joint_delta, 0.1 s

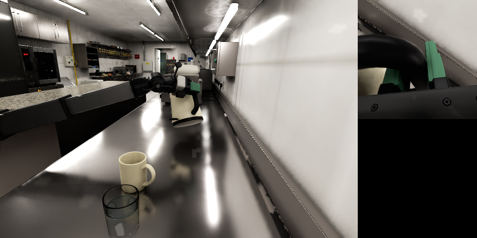R joints 29 105 239 241 15 -27 -48, 966 -547 254, 91 -37 -19, -22 -81 55, 23. Camera 389 -1144 358, 60 75 -28, 78 -62 2

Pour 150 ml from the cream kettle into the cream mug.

R465497502502348501713477
